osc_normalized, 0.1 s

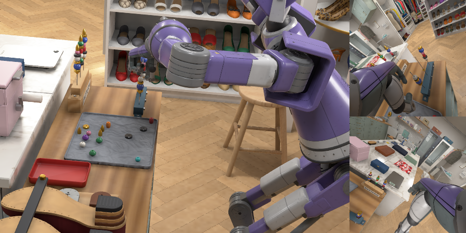R 517 -323 420, 0 0 -100, 100 0 0, 96, tips 15 -12 123, 21 106 124, 4 106 125, -13 107 122. L 494 -28 143, 3 -2 -100, -72 69 -3, 16, tips 17 -25 107, 17 -68 108, 6 -44 72, -10 -40 64. Base. Camera 343 1640 879, 2 -89 -46, -99 -7 9

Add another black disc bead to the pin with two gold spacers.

[0.000, 0.000, 0.000, 0.000, 0.000, 0.000, -1.00, 0.000, 0.000, 0.000, 0.000, 0.000, 0.000, 0.000, 0.000, 0.000, 0.000, 0.000, 0.000, -0.017, 0.071, -0.081, 0.003, 0.003, -0.003, 0.66, 0.000, 0.000, 0.000, 0.000, 0.000, 0.000, 0.000, 0.000, 0.000, 0.000, 0.000, 0.000, 0.000, 0.000, 0.000]
